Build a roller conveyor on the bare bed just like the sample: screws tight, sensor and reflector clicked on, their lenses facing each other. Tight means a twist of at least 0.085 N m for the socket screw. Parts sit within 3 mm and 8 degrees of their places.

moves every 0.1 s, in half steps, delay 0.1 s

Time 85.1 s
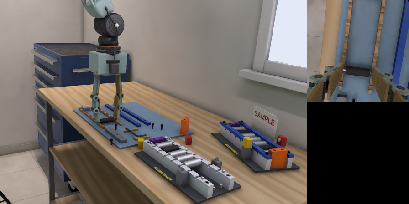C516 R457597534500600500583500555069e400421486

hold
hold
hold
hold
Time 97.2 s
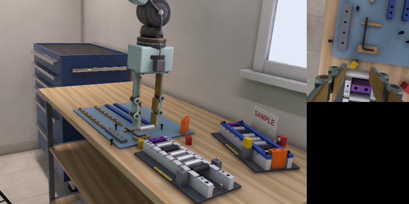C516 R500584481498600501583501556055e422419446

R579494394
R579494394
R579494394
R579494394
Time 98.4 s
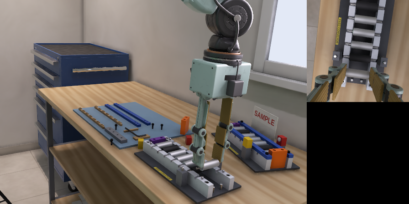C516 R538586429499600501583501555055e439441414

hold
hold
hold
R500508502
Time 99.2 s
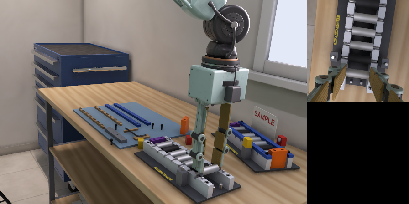C516 R538590430499600500583500555055e439443415

R500516500
hold
hold
hold
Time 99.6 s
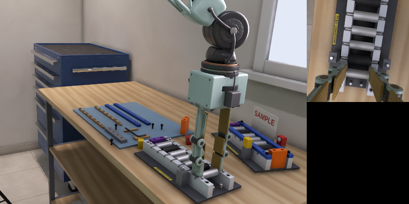C516 R538592430500600500583500555055e440445415

hold
R500502500500500500511
hold
R500500500
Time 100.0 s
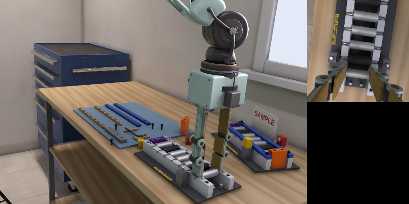C516 R538592430500600500583500555055e440445415

hold
hold
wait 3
R500480502
R497462505
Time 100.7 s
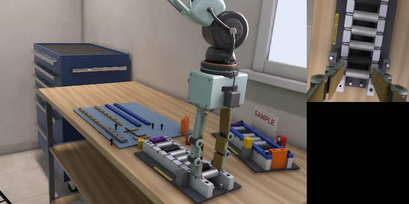C516 R538592430500600500583500555066e440444415

R488458522
R477472542500500500462
R461490575
R447498598
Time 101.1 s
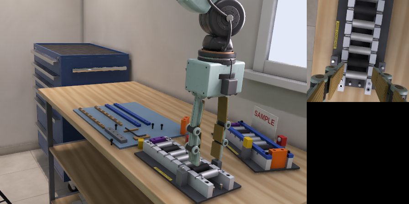C516 R535585436501600501583499555065e436435420

R439504615
R434506620
R433504622
R435504622
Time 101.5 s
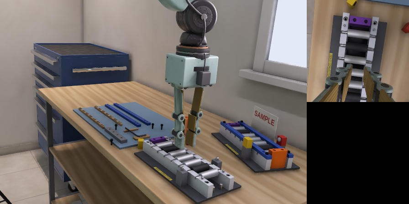C516 R524586457501600500583499555028e432430432

R435508622
R435506622
R433506622
R433506622
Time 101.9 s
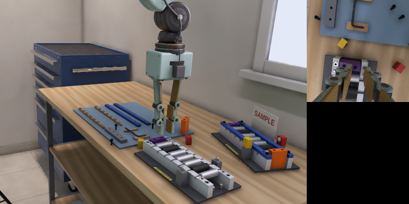C516 R508587486501600499584499555028e423427453

R435506622
R435506622
R435506622
R435506622
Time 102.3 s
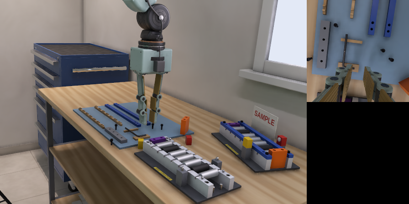C516 R494589512501600499584500555028e415427470

R435506622
R433506622
R434508620
R437508616
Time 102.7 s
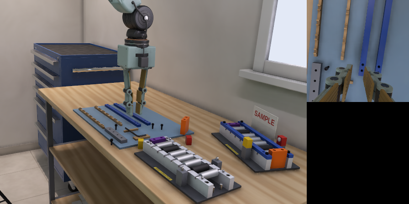C516 R482590534501600499584500555028e408430482

R444510602
R455512584
R473518551
R488524526
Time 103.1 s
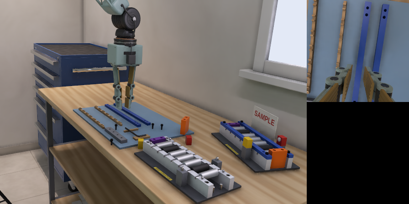C516 R470591556501600499583500555028e400435495

R499518506
hold
hold
hold
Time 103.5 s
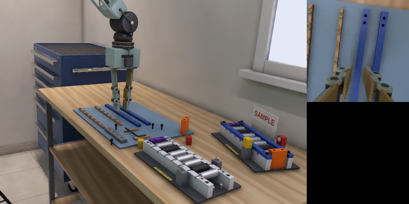C516 R468595559500600500583500555028e399438497

R500514500
R500526500
R500530500
R500522500500498500500
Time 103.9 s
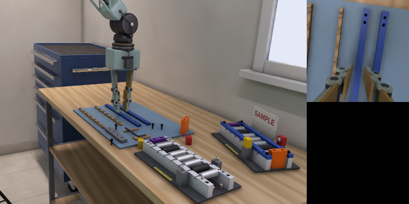C516 R468598559500600500583500555028e400441497

R502510500
hold
R500500500
R498500500500500500479
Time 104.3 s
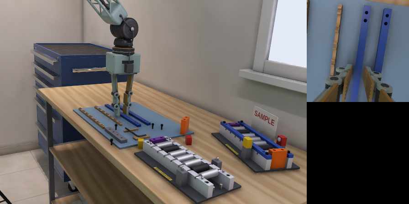C516 R469600559500600500583500556028e400442497

hold
hold
hold
hold
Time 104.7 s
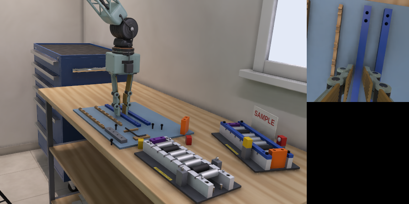C516 R468600559500600500583500556016e400442497

hold
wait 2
R502480500
R503462497
R511454480
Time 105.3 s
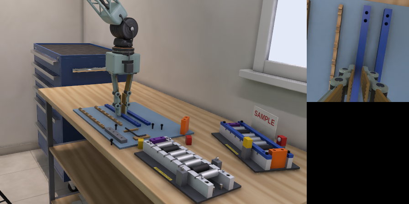C516 R469600559500600500583500556015e400441497

R522464460
R541476432
R557480411
R567486395
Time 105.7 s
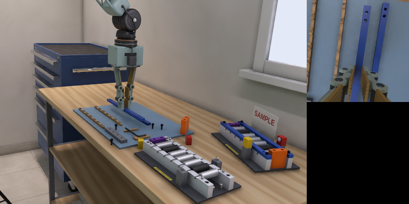C516 R473591551501600500583499556015e402434491

R568486389500502502500
R569482387
R569484387
R569486387
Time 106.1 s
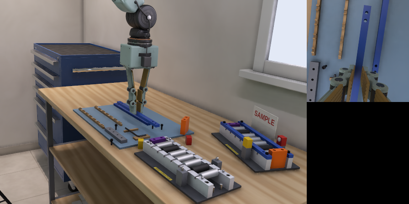C516 R489588526499600501583500555015e413429473

R569486387
R569486387
R569486387
R571484388
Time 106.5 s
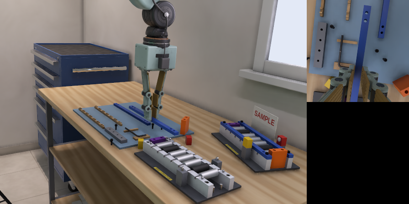C516 R504585502499600501583500555015e422429457

R571484386
R569486385
R569486387
R568490391
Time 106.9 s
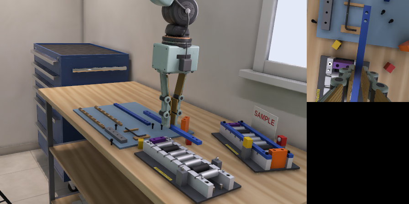C516 R517582481499600501583500555015e427430446

R564496398
R551516418
R535532441
R520540468
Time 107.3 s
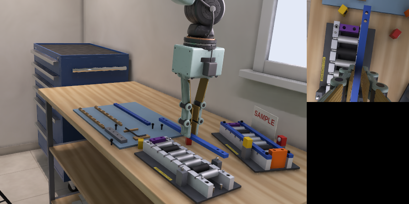C516 R531582458498600501583501555015e435438431

R509532488
R502518500
hold
R500498502
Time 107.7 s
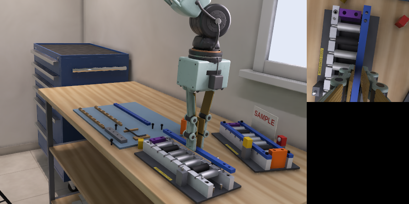C516 R533588455499600500583501555015e436441430

hold
hold
hold
R500504500
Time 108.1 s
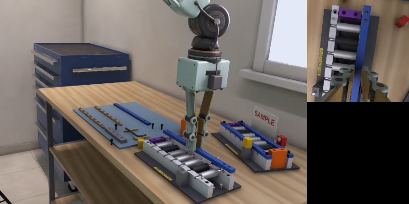C516 R533588455500600500583500555015e436441430

R500510500
R500514500
R500512502
R500510502500500498500
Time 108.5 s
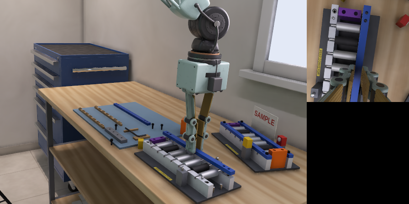C516 R533590455499600500583500555015e436443430

R500510500
hold
hold
hold
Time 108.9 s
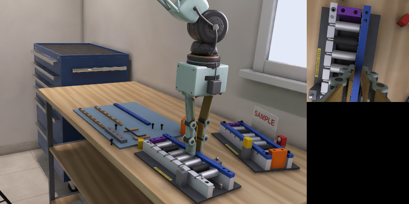C516 R533591455500600500583500556015e436443431

R498502501500500500511
hold
hold
hold
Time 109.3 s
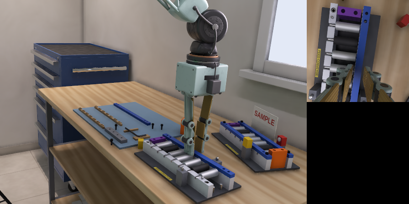C516 R532591455500600500583500556026e436443431

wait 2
R500484500
R497468503
R492460517
R481468535
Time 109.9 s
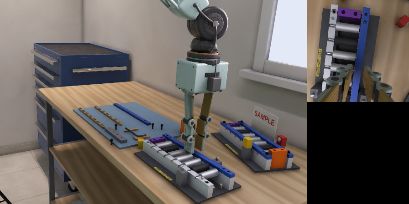C516 R532587456501600500583499555026e435439431

R468488564
R455498590
R447506608
R445508616
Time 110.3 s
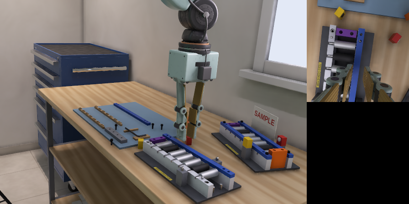C516 R526584468501600501583499555026e431435438

R441508617
R442508618
R441508617
R442508618
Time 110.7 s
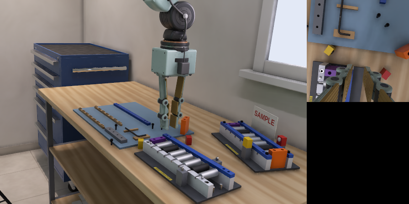C516 R512586496501600499583500555026e423434458

R442508618
R443508616
R441508615
R441508617
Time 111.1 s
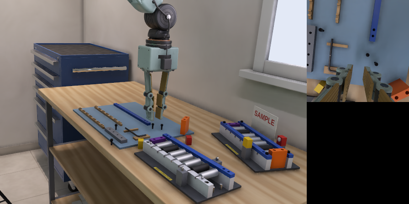C516 R500588520501600499583500555026e416436473

R442506618
R442508618
R443510616
R444510612
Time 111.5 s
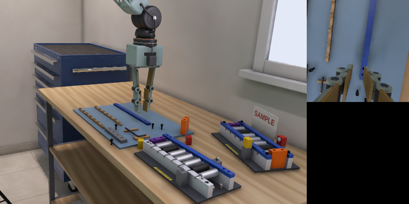C516 R488589545500600499583500555026e408441488

R452510597
R463514577
R478520546
R491522520
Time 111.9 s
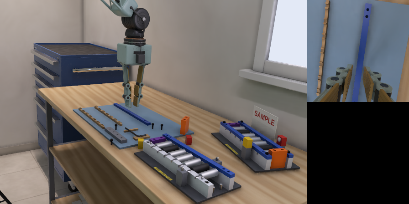C516 R478592564500600499583500555026e402448498

R499514504
hold
hold
hold
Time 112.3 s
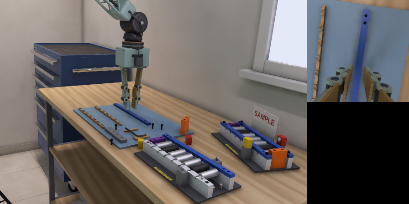C516 R478595566500600500583500556026e402450498

R500514500
R500526500
R502530500
R502522500
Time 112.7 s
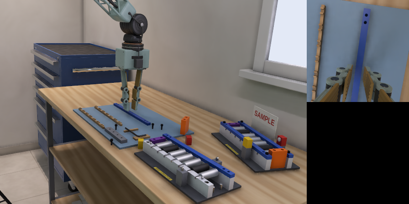C516 R478598565500600500583500556026e403453498

hold
R500506500
hold
R500500500500500500481
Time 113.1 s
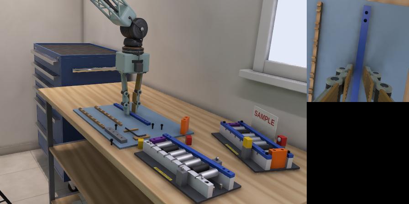C516 R478600566500600500583500555026e403454498

hold
hold
hold
hold
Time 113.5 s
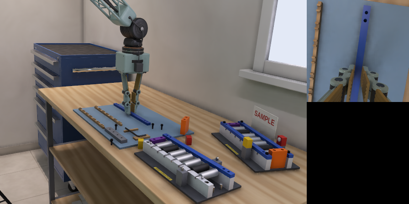C516 R478600565500600500583500555015e403454498

hold
R500480500
R501460496
R507438481
R513438462
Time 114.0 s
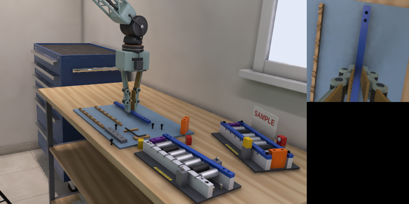C516 R478596565500600500583499556015e402450498

R523454430
R530474400
R540490380
R541494372
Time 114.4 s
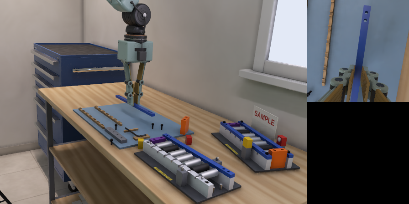C516 R483587548501600501583499556015e407434485

R541492372
R542494370
R542492370
R542494370
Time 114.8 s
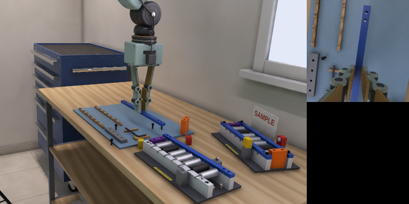C516 R492585521500600501583499556015e414427470

R542494370
R542494370
R544494371
R542494370
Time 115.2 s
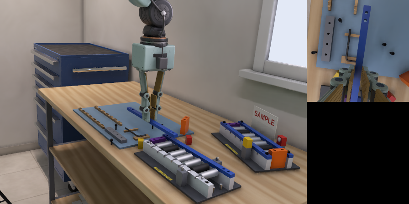C516 R501584494500600501583499556015e421422453

R542492370
R542494370
R541494372
R540498378
